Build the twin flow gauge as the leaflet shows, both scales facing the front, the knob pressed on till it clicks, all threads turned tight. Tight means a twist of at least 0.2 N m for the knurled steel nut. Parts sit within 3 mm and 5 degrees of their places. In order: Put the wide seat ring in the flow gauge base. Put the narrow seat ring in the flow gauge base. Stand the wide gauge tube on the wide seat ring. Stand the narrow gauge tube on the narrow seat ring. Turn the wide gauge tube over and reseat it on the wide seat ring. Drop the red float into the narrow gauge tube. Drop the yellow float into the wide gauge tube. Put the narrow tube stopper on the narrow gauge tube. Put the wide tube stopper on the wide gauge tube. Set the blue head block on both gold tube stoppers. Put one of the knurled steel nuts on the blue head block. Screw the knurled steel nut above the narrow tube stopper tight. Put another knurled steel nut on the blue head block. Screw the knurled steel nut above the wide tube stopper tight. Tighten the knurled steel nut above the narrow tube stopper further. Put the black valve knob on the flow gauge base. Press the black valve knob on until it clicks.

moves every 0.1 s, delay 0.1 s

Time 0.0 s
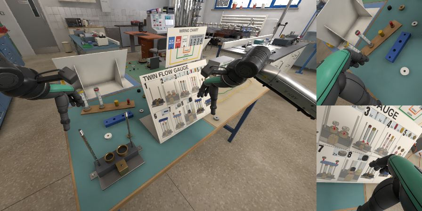C537 R550568348500600501486499599096t515488623i521606624m504606625r487607622l472604602e613552271 L431566324500600500514500401096t515512623i521394624m504394625r487393622l472396602e383559245 E492529

hold
Lm500502500
Li498500500m500519499r500511501l500502501
Li496500500m500544485r500542494l502524507
Li495500500m501555462r502564467l506554496
Lm502542456r503551448l507561468
Li498500500m502518469l504538454
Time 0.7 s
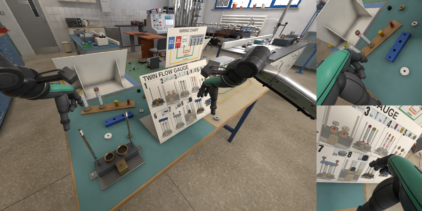C537 R550568348500600501486499599096t515488623i521606624m504606625r487607622l472604602e613552271 L431566324500600500514500401073t515512623i516395624m505452591r489457591l477450598e383559245 E492529

Lm501504487r501504479l502512463
Lm500501494l500500483
Li500501500m500500495r500500495l501500494
L503509503500502500500t500494501i500506501
L508523508500505500500t500489501i500511501
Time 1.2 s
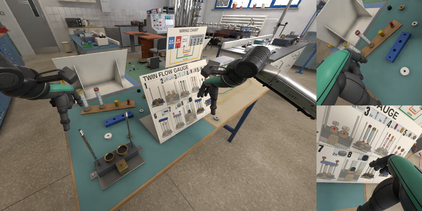C537 R550568348500600501486499599096t515488623i521606624m504606625r487607622l472604602e613552271 L431568324500600500513500401069t515511623i516397624m506456575r490460567l479461560e383560245 E492529

L512537513500508500500t500488501i500514498
L514545517500510500500t500489499i499514492
L515548518500510500500t500489494i500514485
L516548517501510500500t500487485i501512485
L515545516501510500500t500489484i500504492
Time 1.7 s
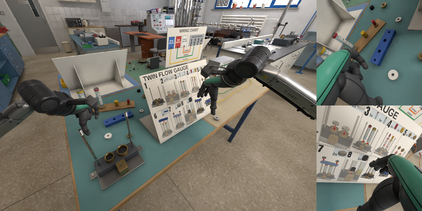C537 R550568348500600501486499599096t515488623i521606624m504606625r487607622l472604602e613552271 L439591333499600499496499400037t516490618i516421611m506456574r490460567l479461559e387569245 E492529

L513541514501509499500t501492488i501503497
L509534510501506499500i500502499
L506527506501504500500t500497498
L503518503t500494499i501506498m500500499r500499498l500499499
Lt500499500i500501500m500501500r500499500l500499500
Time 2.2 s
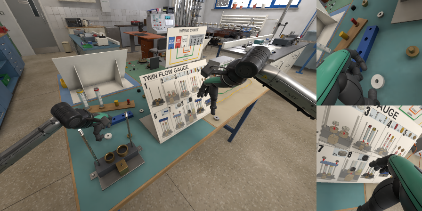C537 R550568348500600501486499599096t515488623i521606624m504606625r487607622l472604602e613552271 L443608338500600500485500401025t516481606i516426607m506456574r490460566l479461559e391575245 E492529

L500501500m500500501l500500501
Lm500500501
Li500499500
L501501499
L502502498
L502503497
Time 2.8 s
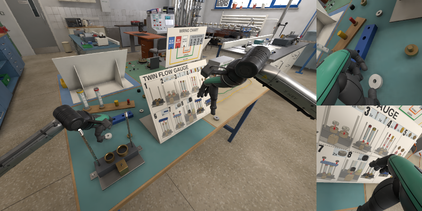C537 R550568348500600501486499599096t515488623i521606624m504606625r487607622l472604602e613552271 L444609337500600500485500401025t516481607i516425607m506456575r490459567l479461560e391575245 E492529

L502504497
L502505498
L502505499
L501505500
L500505500
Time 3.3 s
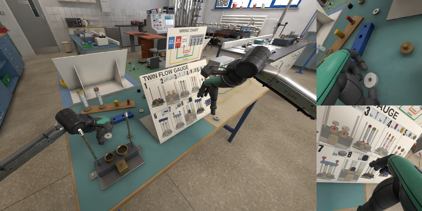C537 R550568348500600501486499599096t515488623i521606624m504606625r487607622l472604602e613553271 L445611337500600500485500401025t516481607i516425607m506456575r490459567l479461560e392576244 E492529

L500505499
L500505499
L500505500
L500505500
L500500500
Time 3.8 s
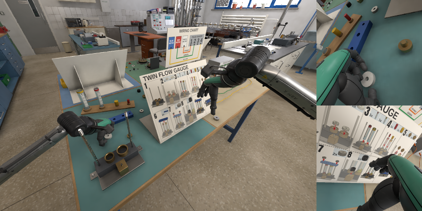C537 R550568348500600501486499599096t515488623i521606624m504606625r487607622l472604602e613553271 L445614337500600501485501401025t516481606i516426607m506456575r490459567l479461560e392577244 E492529

Li500499501
hold
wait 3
L500500500t500499500i500501501
Lt501493500i501507501
L500500500499500500500t501488500i501512501
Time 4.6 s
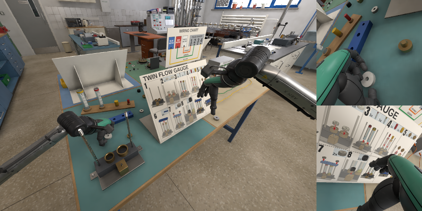C537 R550568348500600501486499599096t515488623i521606624m504606625r487607622l472604602e613553271 L445613337500600500485500401023t517480607i517427608m506456575r490459567l479461560e392576244 E492529

Li501511500
Lt500495500i500503500
Lt500503499i501502498m500500499r500500499l500500499
Lt500500498i501505497m500500497r500500497l500500498
Lt500498497i501507496l501500497
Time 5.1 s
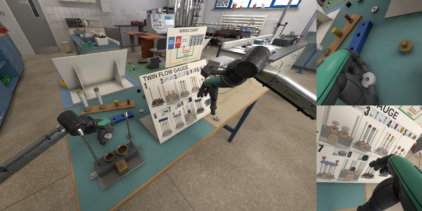C537 R550568348500600501486499599096t515488623i521606624m504606625r487607622l472604602e613552271 L445613337500600500485500401016t517476607i518433608m506456574r490459565l479461559e392576244 E492529

Lt500496498i501505498m500500497r500500497
Lt500494498i501507498m500500497r500500497l501499497
Lm500500497
L500501500m500500497r500500497l500500498
Lt500495498m500500497r500500497l500500498
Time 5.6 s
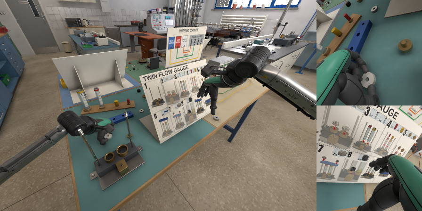C537 R550568348500600501486499599096t515488623i521606624m504606625r487607622l472604602e613552271 L445613337500600500485500401015t517475606i517433608m506456569r490460561l479460555e392577244 E492529

hold
Lm500500497r500499497l500499498
hold
Lm500500497l500499498
Lm500499498r499499498
hold
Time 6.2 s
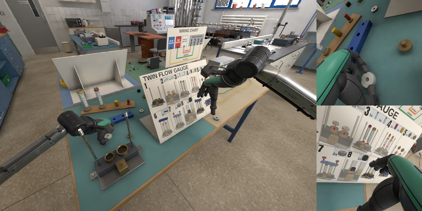C537 R550568348500600501486499599096t515488623i521606624m504606625r487607622l472604602e613553271 L445613337500600500485500401015t517475606i517433608m506456563r490458557l479459551e392577244 E492529

L500500500
L500493500
L500484500
L500472500
L500463499
L500458499
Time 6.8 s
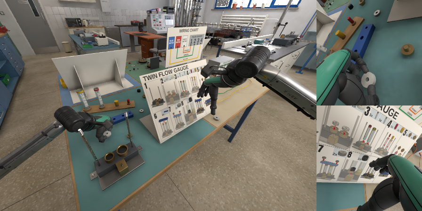C537 R550568348500600501486499599096t515488623i521606624m504606625r487607622l472604602e613552271 L445605336500600500485500401015t517475607i517433608m506455563r490458556l478459551e391574246 E492529

L500455500
L501458500
L501463500
L501470499
L500476500
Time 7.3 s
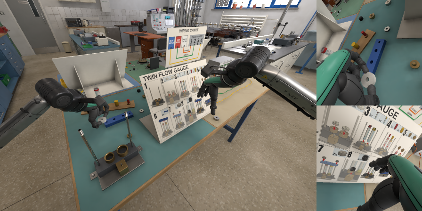C537 R550568348500600501486499599096t515488623i521606624m504606625r487607622l472604602e613552271 L445584336500600500485500401015t517475607i517433608m506455563r490458556l478459551e392568252 E492529

L500486500
L500495500
hold
hold
R500498500 L500498500
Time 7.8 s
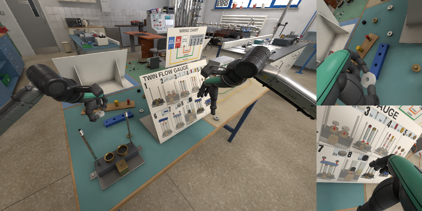C537 R550568348500600501486499599096t515488623i521606624m504606625r487607622l472604602e613552271 L445579336500600500485500401015t517475607i517433608m506455563r490458556l478459551e392567254 E492529

R500491499e501488498 L500491499e502494498
R500481499501500500500e502476496 L500482499501500500500e505488497
R501474498e501471496 L500474499e507483497
R500473498e499473497 L500473498e508483499
R500477500e499474498 L500477500e508482498
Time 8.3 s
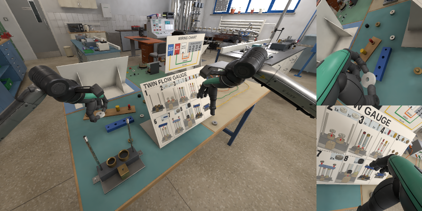C535 R549566351500600502486498599096t515488623i521606624m504606625r487607622l472604602e613551274 L444577340500600501486501401015t517475607i517433608m506455563r490458556l478459551e394569257 E492529

R500480501e499475497 L500480501e507482497
R500482501e499476497 L500483501e507483497
R500486501e500477496 L500487500e507486495
R500495500499500500500e500486497 Le506494496
L500500500500500500500
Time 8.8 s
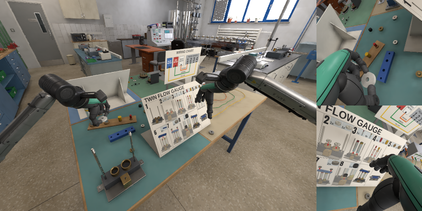C533 R548570356500600501486499599096t515488623i521606624m504606625r487607622l472604602e612551277 L443581344500600501486501401015t517475607i517433608m506455563r490458556l478459551e397574259 E492529

hold
hold
hold
L515495500500498500500
L530496499500495500500
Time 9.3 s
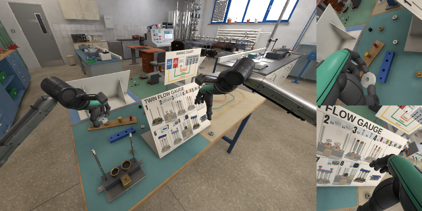C533 R548571355500600501486499599096t515488623i521606624m504606625r487607622l472604602e612551276 L446581344500600500487500401015t517475607i517433608m506455563r490458556l478459551e399574260 E492529

L536508491500493500500
L534522481499492500500
L526533473499492500500
L518538469500493500500
L513540468500493500500
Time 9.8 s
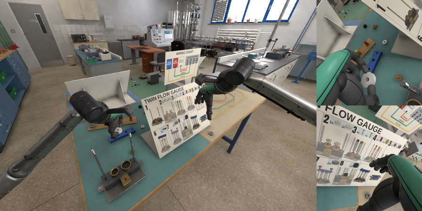C533 R548571355500600501486499599096t515488623i521606624m504606625r487607622l472604602e612551276 L461594334500600500500500400015t517475607i517433608m506455563r490458556l478459551e404582258 E492529

L513539469500493500500
L512535473499494500500
L510531477499495500500
L507526484
L504521491500499501500
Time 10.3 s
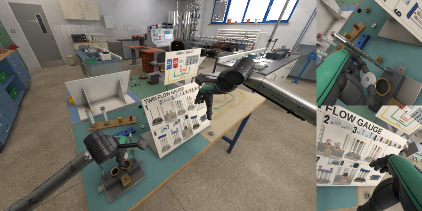C533 R548571355500600501486499599096t515488623i521606624m504606625r487607622l472604602e612551276 L467612320501600499510499401015t517475607i517433608m506455563r490458556l478459551e404590247 E492529

L501512496500499501500
hold
R500500500
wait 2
L500500500
L500501500
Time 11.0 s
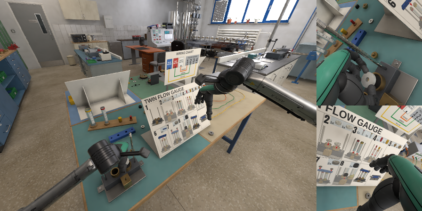C533 R548571355500600501486499599096t515488623i521606624m504606625r487607622l472604602e612551276 L467615319500600499511499401015t517475607i517433608m506455563r490458556l478459551e404591246 E492529

L500503500
L500504501
L500505501
L501505500
L501505500
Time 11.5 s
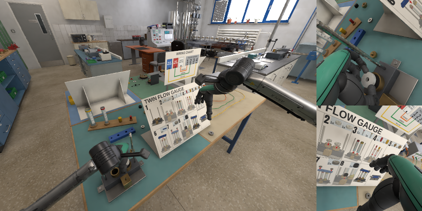C533 R548571355500600501486499599096t515488623i521606624m504606625r487607622l472604602e612551276 L468617320500600499511499401015t517475607i517433608m506455563r490458556l478459551e404591245 E492529

L500504500
L500504500
L500505500
L500505500
L500500500
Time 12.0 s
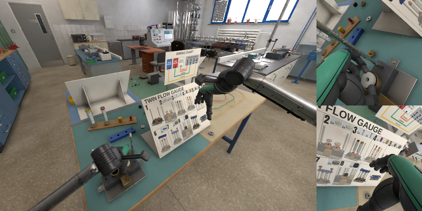C533 R548571355500600501486499599096t515488623i521606624m504606625r487607622l472604602e612551276 L468620320500600500511500401015t518475607i517433607m506455563r490458556l478459551e404592244 E492529

hold
hold
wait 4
L500499499
L500499498
hold
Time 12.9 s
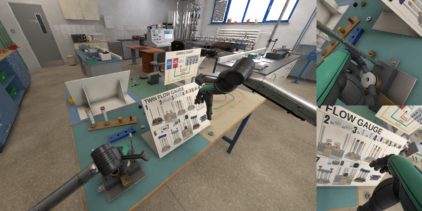C533 R548571355500600501486499599096t515488623i521606624m504606625r487607622l472604602e612551276 L468619319500600499511499401015t518475607i517433608m506455563r490458556l478459551e404592244 E492529

hold
hold
L501499500
hold
L501499500
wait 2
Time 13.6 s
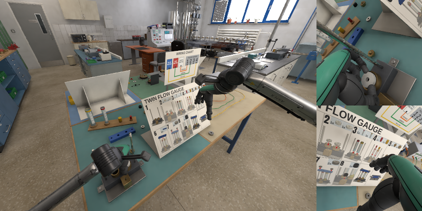C533 R548571355500600501486499599096t515488623i521606624m504606625r487607622l472604602e612551276 L468619319500600499511499401015t518475607i517433608m506455563r490458556l478459551e405592245 E492529

hold
Lt500497498i501503499
Lt501500500i500501500
Lt500501500i500499500
Lt500502500i500499500
Lt499503500i500498500
Lt499504500i499497500
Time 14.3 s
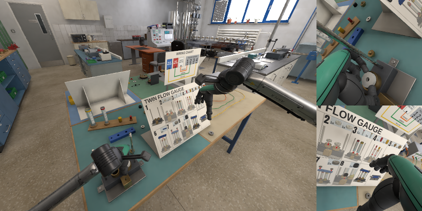C533 R548571355500600501486499599096t515488623i521606624m504606625r487607622l472604602e612551276 L468619319500600499511499401018t518477607i517431608m506455563r490458556l478459551e405592245 E492529

Lt499506500i499493499m500501504r500501504l500501503
Lt499504500i499495499m500500506
Lt499502500m500500506r500501507l501502504
Lm500500506l501501505
L500494500m500501505r500500504
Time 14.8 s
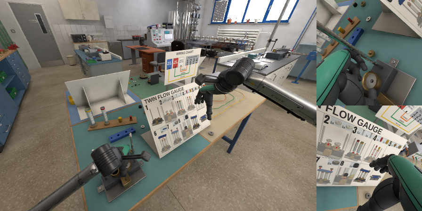C533 R548571355500600501486499599096t515488623i521606624m504606625r487607622l472604602e612551276 L468619319500600499511499401026t516482607i516425607m506456570r490460563l479461556e405592245 E492529

L499483501r500500502
L495472506500502499500m500500502r500500502l500500502
L488466512500504499500
L482463518500505500500
L479462522500506500500
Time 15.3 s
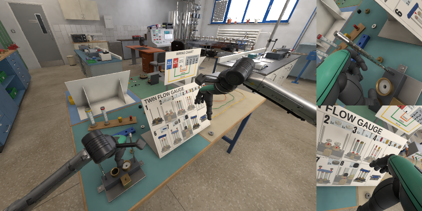C533 R548571355500600501486499599096t515488623i521606624m504606625r487607622l472604602e612551276 L463605324501600500506500400026t516482607i516425607m506456574r490459566l479461559e403588250 E492529

L477461523500507500500
L477460523501507500500
L477459522501507500500
L475460519500508500500
L473460513500508500500
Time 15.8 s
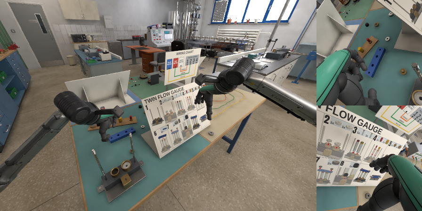C533 R548571355500600501486499599096t515488623i521606624m504606625r487607622l472604602e612551276 L451584336500600500493500400026t516482607i516425607m506456574r490459566l479461560e399578258 E492529

L470460506501508499500
L467462497501508499500
L465465489500508500500e480482491
L465469481500507500500
L466472476500507500500
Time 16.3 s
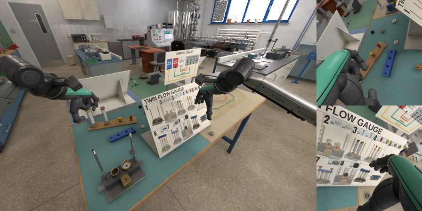C533 R548571355500600501486499599096t515488623i521606624m504606625r487607622l472604602e612551276 L433564334501600500478500402026t516482607i516425607m506456574r490459566l479461560e390568255 E492529

L467474473500507500500
L467475473500507500500
L470478475500506500500
L473480478500506500500e484484479
L478483482499505500500e485482479
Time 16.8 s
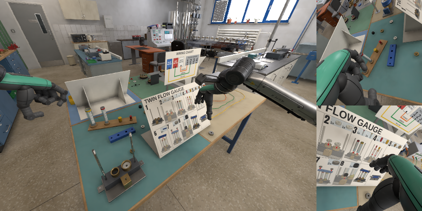C533 R548571355500600501486499599096t515488623i521606624m504606625r487607622l472604602e612551276 L416552320501600501466501406026t516482607i516425607m506456574r490459566l479461560e381562243 E492529

L482486485499503500500
L488491490500502500500
hold
hold
L500500500499500500500
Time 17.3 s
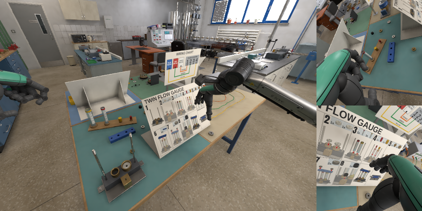C533 R548571356500600501486499599096t515488623i521606624m504606625r487607622l472604602e612551276 L411548316501600501463501407026t516482607i516425607m506456574r490459566l479461560e378559239 E492529

L500500500
hold
B499501499
B496504496
B491509491
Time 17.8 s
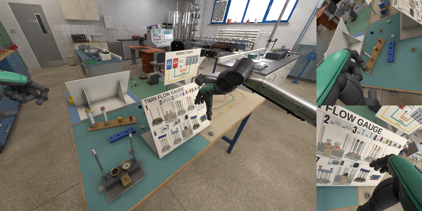C533 R548571355500600501486499599096t515488623i521606624m504606625r487607622l472604602e611551276 L411548316500600500463500407026t516482607i516425607m506456574r490459566l479461560e378558239 E492529

B485515486
B481520481
B477524477
B473527474
B470531471
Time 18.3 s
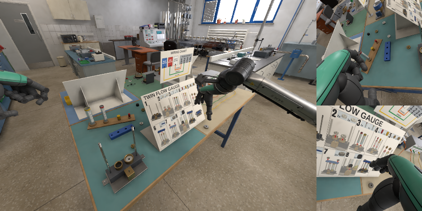C533 R548571355500600501486499599096t515488623i521606624m504606625r487607622l472604602e612551276 L411548316501600500463500407026t516482607i516425607m506456574r490459566l479461560e378559239 E492529

B468534468
B466537465
B464538464
B463539463
B463539463
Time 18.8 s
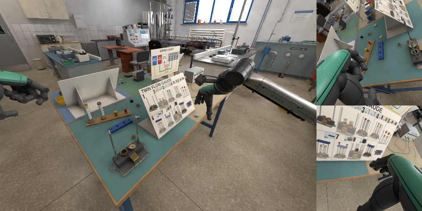C533 R548571356500600501486499599096t515488623i521606624m504606625r487607622l472604602e612551276 L411548316501600500463500407026t516482607i516425607m506456574r490459566l479461560e378559239 E492529

B464538464
B465537465
B467535467
B469532470
B472529473
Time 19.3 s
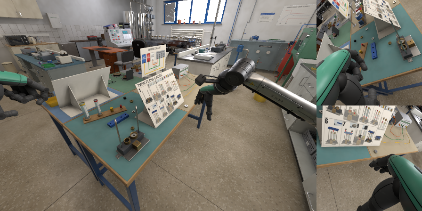C533 R548571356500600501486499599096t515488623i521606624m504606625r487607622l472604602e612551277 L411548316501600500463501407026t516482607i516425607m506456574r490459566l479461560e379559240 E492529

B476525476
B480520480
B485516485
B489511489
B494506494
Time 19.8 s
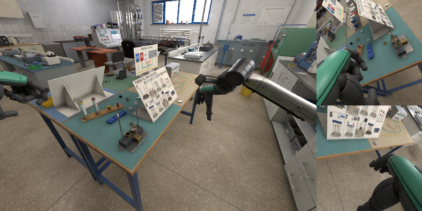C533 R548571356500600501486499599096t515488623i521606624m504606625r487607622l472604602e612551277 L411548316501600500463501407026t516482607i516425607m506456574r490459566l479461560e379559240 E492529

B499503497
B503507496
B505513491
B508521485
B510528480
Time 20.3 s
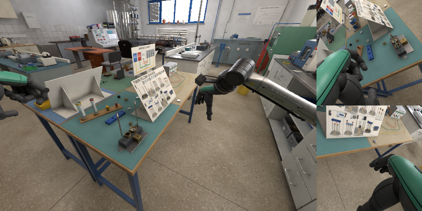C533 R548571356499600501486499599096t515488623i521606624m504606625r487607622l472604602e611551276 L411548316500600500463500407026t516482607i516425607m506456574r490459566l479461560e377559239 E492529

B513535475
B515541471
B518547466
B520552462
B522556459
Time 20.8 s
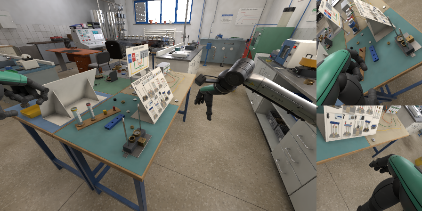C533 R548571356500600501486499599096t515488623i521606624m504606625r487607622l472604602e611551277 L411548316500600500463500407026t516482607i516425607m506456574r490459566l479461560e378559240 E492529

B523560457
B525563455
B526566453
B526567452
B526567452
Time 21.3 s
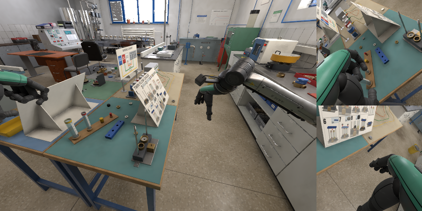C533 R548571356500600501486499599096t515488623i521606624m504606625r487607622l472604602e612551276 L411548316501600500463500407026t516482607i516425607m506456574r490459566l479461560e378559239 E492529

B526566452
B526566453
B525564454
B523561456
B522557459
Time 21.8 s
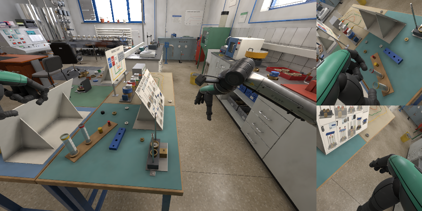C533 R548571356500600501486499599096t515488623i521606624m504606625r487607622l472604602e612551276 L411548316501600500463500407026t516482607i516425607m506456574r490459566l479461560e379559239 E492529

B521553462
B518548465
B516543469
B514537474
B511530479
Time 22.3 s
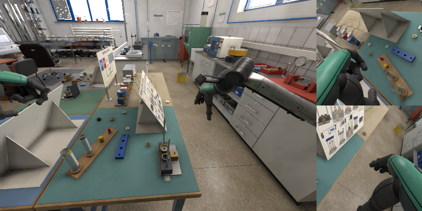C533 R548571356500600501486499599096t515488623i521606624m504606625r487607622l472604602e612551276 L411548316501600500463500407026t516482607i516425607m506456574r490459566l479461560e379559239 E492529

B508523484
B506516488
B503509493
hold
hold
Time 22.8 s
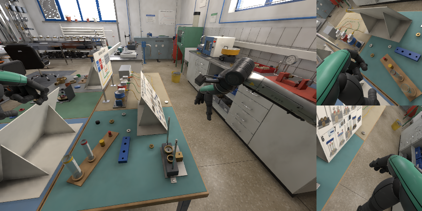C533 R548571355500600501486499599096t515488623i521606624m504606625r487607622l472604602e612551276 L411548316501600500463500407026t516482607i516425607m506456574r490459566l479461560e379559239 E492529

hold
hold
hold
L505511510t500497499i500503500
L513523520t500498500i500501500
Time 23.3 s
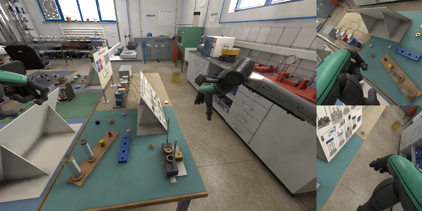C533 R548571356500600501486499599096t515488623i521606624m504606625r487607622l472604602e612551276 L412550318501600500463500407025t516481607i516426607m506456574r490459566l479461560e379559240 E492529

L518531527t500496499i500504499m500500498r500500499l500499499
L520535531t501497500i500502500m500500501r500501500l501500500
L520538533t500499500i500502500m500501500
L520538533m500500501r500500501l500500501
L520538532i500501500
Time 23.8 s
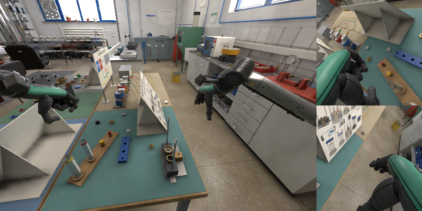C533 R548571356500600501486499599096t515488623i521606624m504606625r487607622l472604602e612551276 L422569334501600500463500407020t516478606i517429607m506457574r490460566l479461560e385567248 E492529

L521538532t500497499i500503499m500500499r500499499l500500499
L521538533t501499500i500500501m500500501r500500499l501500500
L521537533m500500501r500501500
L521537533i500498501m500500501r500500501
L520538533
